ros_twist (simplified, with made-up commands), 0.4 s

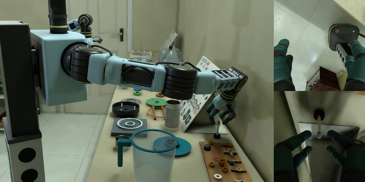R 612 -281 81, 19 40 -90, -91 42 0, 30, tips 19 -23 131, 19 23 131, -19 23 131, -19 -23 131. L 293 388 218, 0 0 -100, 0 -100 0, 112, tips 19 66 131, 19 -66 131, -19 -66 131, -19 66 131. Base. Camera -199 -992 521, 48 82 -31, 87 -50 2

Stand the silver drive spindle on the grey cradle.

right_twist: {linear: {x: 0.001, y: 0.002, z: -0.004}, angular: {x: 0.00, y: 0.00, z: 0.00}}
right_gripper: {position: 0.028}
right_thumb: {thumb_x: 0.000, thumb_y: 0.006, thumb_z: 0.000}
right_index: {index_x: 0.000, index_y: -0.007, index_z: 0.000}
right_middle: {middle_x: 0.000, middle_y: -0.007, middle_z: 0.000}
right_ring: {ring_x: 0.000, ring_y: 0.004, ring_z: -0.001}
left_twist: {linear: {x: 0.000, y: 0.000, z: 0.000}, angular: {x: 0.00, y: 0.00, z: 0.00}}
left_gripper: {position: 0.112}
left_thumb: {thumb_x: 0.000, thumb_y: 0.000, thumb_z: 0.000}
left_index: {index_x: 0.000, index_y: 0.000, index_z: 0.000}
left_middle: {middle_x: 0.000, middle_y: 0.000, middle_z: 0.000}
left_ring: {ring_x: 0.000, ring_y: 0.000, ring_z: 0.000}
cmd_vel: {linear: {x: 0.000, y: 0.000}, angular: {z: 0.000}}
